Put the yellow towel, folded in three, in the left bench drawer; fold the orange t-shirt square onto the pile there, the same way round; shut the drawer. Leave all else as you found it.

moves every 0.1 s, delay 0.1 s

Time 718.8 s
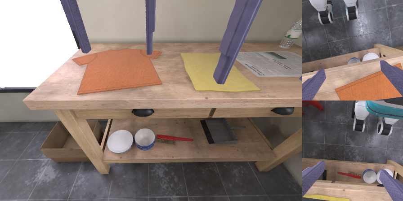C542 R544530293500600500400500506128e602481249 L481528321500600500400500506128e427476271 E503542

hold
E499511
E496536
E493566
E490588
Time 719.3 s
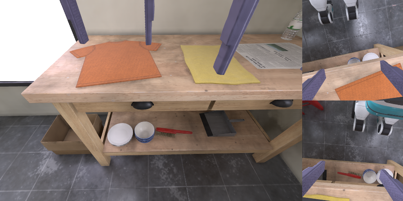C545 R544529294500600500400500505128e602480250 L481527321500600500400500505128e427475271 E503545

E490590
E492569
hold
hold
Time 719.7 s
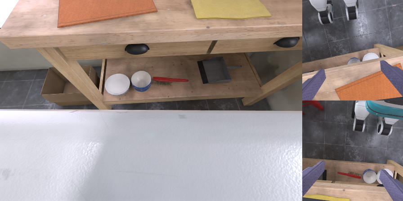C567 R541522301500600500400500501128e601473260 L477520326500600500400500501128e425468273 E500567

hold
hold
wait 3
B500500496
B502500484
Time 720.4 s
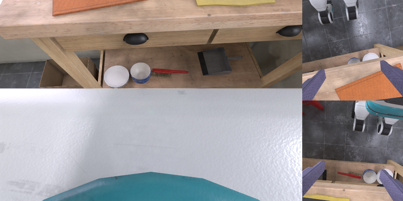C569 R541521302500600500400500500128e601472261 L476520326500600500400500500128e425467273 E500569

B503500467
B505500452
R501500500 L502500500 B506500441
R501500500 B506499436
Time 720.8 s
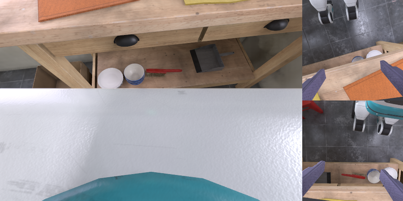C569 R541521302500600500400500500128e601472261 L476520326500600500400500500128e425467273 E500569

B506499435
R501500499 B506500439
B505500448
B503500461
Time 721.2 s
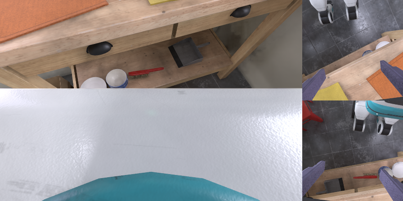C569 R541521302500600500400500500128e601473260 L477520326500600500400500500128e425467273 E500569

R499500500 B502500477
L499500500 B503500494
L498500500 B510500507
R499500501 B523500516
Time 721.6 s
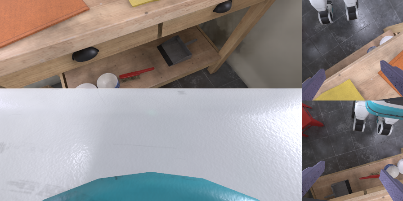C569 R541521302500600500400500500128e601473261 L477520326500600500400500500128e425467274 E500569

B537501524
B548501531
B555502536
L499500500 B559502538
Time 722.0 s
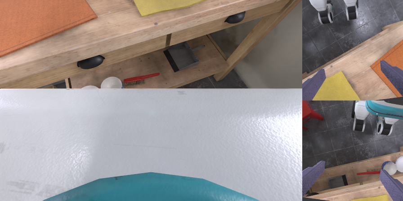C569 R541521302500600500400500500128e601473261 L476520326500600500400500500128e425467273 E500569

B560502538
R499500500 B557502537
L500500500 B551502534
B542501528
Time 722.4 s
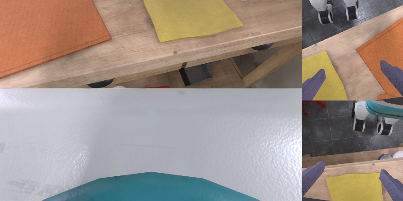C569 R540521302500600500400500500128e600472260 L476520326500600500400500500128e425467273 E500569

B531501520
B517500512
R501499498 L501499498
R501499498 L501499498
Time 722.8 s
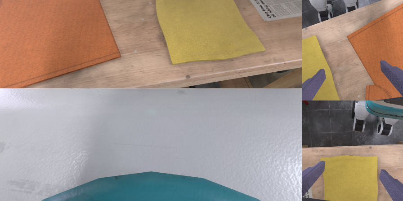C569 R540521302500600499400500500128e601472260 L476520326500600500400500500128e425467273 E500569

hold
hold
hold
hold
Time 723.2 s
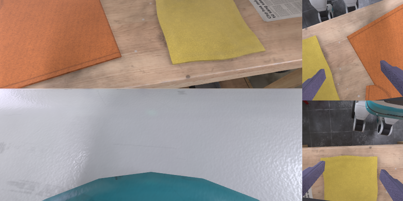C569 R541521302500600500400500500128e601473261 L476520326500600500400500500128e425468273 E500569

hold
R500497500 L500497500
R500492500e500492500 L500492500e500492500
R500485500e500484500 L500485500e500483500
R500480500e500479500 L500479500e500479500
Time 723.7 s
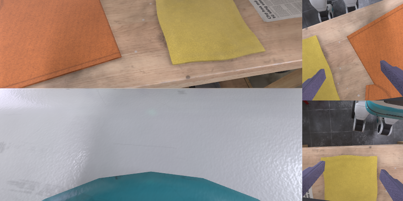C569 R541521302500600500400500500128e601471261 L476519326500600500400500500128e425467273 E500569

R500475500e499479500 L500475500e501479500
R500475500e499479500 L500476500e501480500
R500479500e500480500 L500479500e500480500
R500481500e500480500 L500481500e500480500
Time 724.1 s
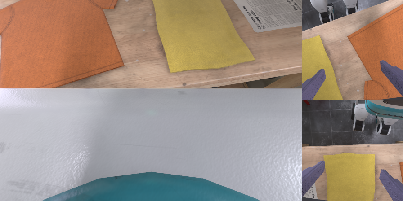C569 R541519302500600500400500500128e600472261 L476518326500600500400500500128e425467273 E500569

R500481500e500480500 L500481500e500480500
R500481500e500480500 L500480500e500480500
R500479500e500480500 L500479500e500480500
R500480500e500480500 L500480500e500480500
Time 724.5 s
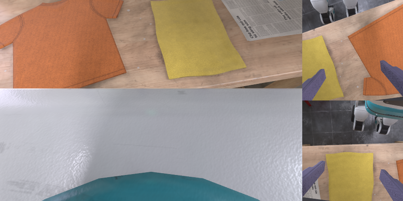C569 R541520302500600500400500500128e600472261 L476518326500600500400500500128e425467273 E500569

R500481500e500480500 L500481500e500480500
R500481500e501480500 L500481500e500480500
R500480500e501480500 L500481500e500480500
R500483500e501481500 L500483500e499480500
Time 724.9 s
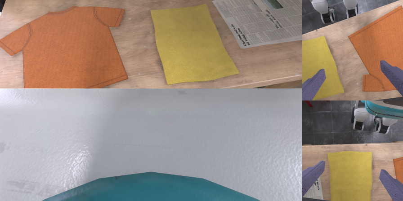C569 R541520302500600500400500500128e600472261 L476518326500600500400500500128e425467273 E500569

R500489500e502484500 L500488500e498483500
hold
R500499500
hold
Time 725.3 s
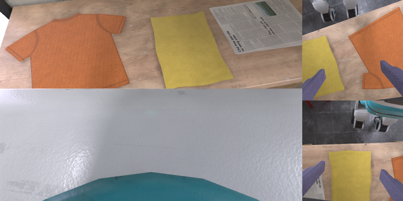C569 R541522302500600500400500500128e601473261 L476520326500600500400500500128e425467273 E500569

hold
hold
E498498
E484482
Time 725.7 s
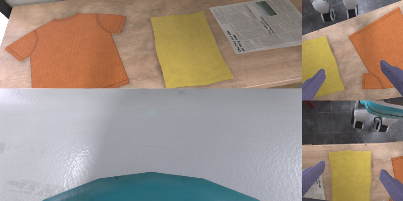C569 R541521302500600500400500500128e601472261 L476520326500600500400500500128e425467273 E500569

E461455
E440430
E434423
E448440
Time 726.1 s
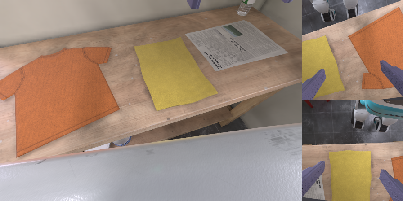C557 R529524304500600500401500483128e595476274 L461523318500600500401500483128e420471257 E490557

hold
hold
hold
hold
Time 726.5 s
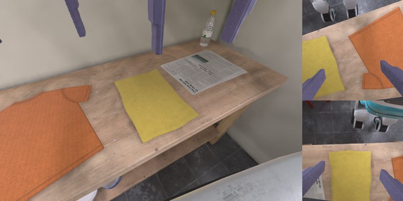C548 R518527306500600500405500470128e588479285 L450526310500600500405500470128e417474244 E482548

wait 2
R500501501500500500497 L501501500500499500497
R502505502499503500500 L504505500500497499500
R503510502499506500493 L507510499499494499493
R504513503499507501500 L509514499499491499500
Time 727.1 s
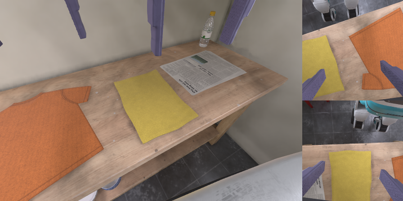C548 R519528306500600499404500471128e588479286 L451527309501600500405501468128e417474243 E482548

R504515504499508501495 L510516499499490498495
R505517505498509501500 L511517499500489498500
R505518505498510501495e507504501 L511518499500488498495
R505519505498511501500e507505501 L513519499499487498500
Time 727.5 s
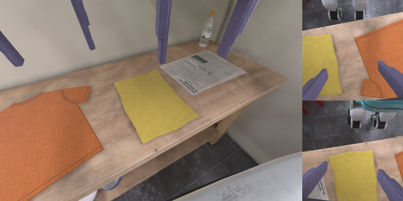C548 R520535308499600497401498483116e592482287 L455534309503600499411502454116e417474244 E482548

R505520505498511501494e508510506 L514520498499486498494
R506522505498511501500e509513508 L514522499499486497500e495506506
R506522506498512501494e510514508 L515523499499486497493e492509509
R506523506497513501500 L515523499499485497500
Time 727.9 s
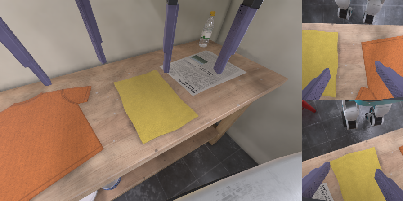C548 R523544310496600495400496500105e595486289 L461543308506600499423504436105e417475245 E482548

R506524506497513501493 L516523499499484497494
R507524507498513501500e510514506 L517525498499484497500
R506524507498513501493e511518508 L517525498499484497493
R506525507498514501500 L517525499499483497500
